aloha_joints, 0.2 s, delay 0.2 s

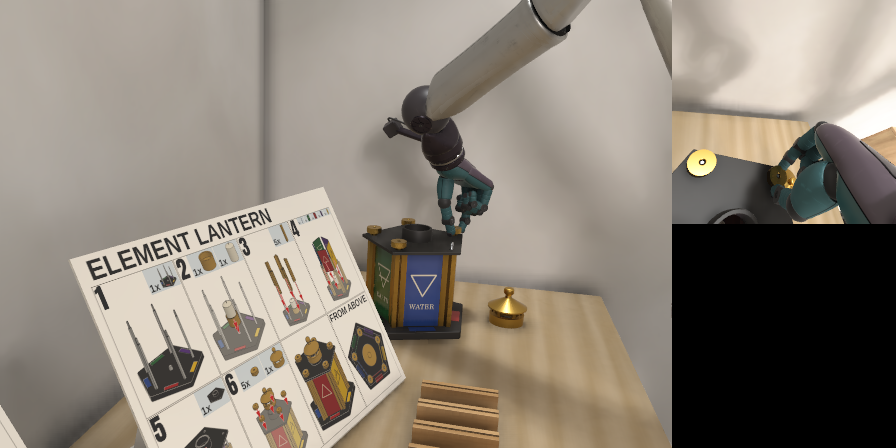R joints 5 37 -24 92 -24 64 116, 447 -278 964, 0 1 -100, -62 -78 -1, 7, tips 13 31 123, 16 62 125, 7 44 65, -10 41 58, -21 39 53. Torso joints 684. Base. Camera 432 821 1255, 20 -94 -26, -98 -21 3
[0.090, 0.651, -0.413, 1.610, -0.418, 1.119, 2.016, 0.07, 0.013, 0.031, 0.123, 0.016, 0.062, 0.125, 0.007, 0.044, 0.065, -0.010, 0.041, 0.058, -0.021, 0.039, 0.053, 0.684, 0.000, 0.000, 0.000]

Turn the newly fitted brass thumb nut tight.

[0.100, 0.692, -0.424, 1.542, -0.360, 1.208, 2.080, 0.00, 0.022, 0.068, 0.104, 0.023, 0.026, 0.106, 0.007, 0.044, 0.063, -0.010, 0.041, 0.057, -0.021, 0.040, 0.052, 0.684, 0.000, 0.000, 0.000]
